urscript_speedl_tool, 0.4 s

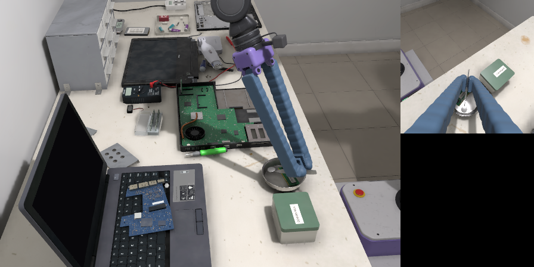R 223 671 719, 39 85 -34, -66 1 -75, 2. Camera 748, -1 62 78, 100 2 0

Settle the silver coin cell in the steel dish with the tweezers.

speedl(in_tool([-0.020, 0.001, -0.004, 0.00, 0.00, 0.00]), a=5)
rq_move(255)
